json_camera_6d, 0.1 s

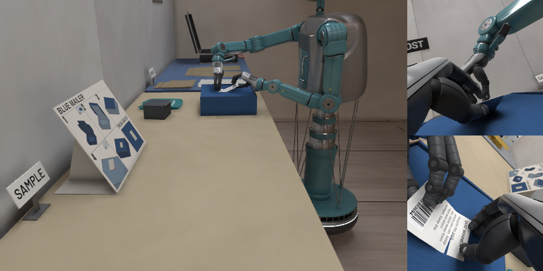R 83 -260 1877, 2 95 31, -19 30 -93, 28, tips 17 26 124, 21 69 126, 4 69 125. L 176 -277 1865, -61 28 74, 65 71 27, 11, tips 15 -33 125, 21 -58 125, 4 -58 124. Base. Camera 503, -2 -94 -34
{"right": {"position": [0.083, -0.260, 1.877], "rotation": [0.981, 0.043, -0.187, -0.191, 0.303, -0.934], "gripper": 0.028, "thumb": [0.017, 0.026, 0.124], "index": [0.021, 0.069, 0.126], "middle": [0.004, 0.069, 0.125]}, "left": {"position": [0.176, -0.277, 1.865], "rotation": [0.453, -0.641, 0.620, 0.648, 0.714, 0.265], "gripper": 0.011, "thumb": [0.015, -0.033, 0.125], "index": [0.021, -0.058, 0.125], "middle": [0.004, -0.058, 0.124]}, "base": [0.000, 0.000, 0.000]}

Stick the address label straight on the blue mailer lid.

{"right": {"position": [0.083, -0.256, 1.880], "rotation": [0.982, 0.044, -0.186, -0.190, 0.300, -0.935], "gripper": 0.029, "thumb": [0.014, 0.025, 0.124], "index": [0.021, 0.069, 0.126], "middle": [0.004, 0.069, 0.125]}, "left": {"position": [0.196, -0.277, 1.854], "rotation": [0.465, -0.627, 0.625, 0.644, 0.724, 0.247], "gripper": 0.020, "thumb": [0.015, -0.028, 0.124], "index": [0.021, -0.063, 0.126], "middle": [0.004, -0.063, 0.125]}, "base": [0.000, 0.000, 0.000]}
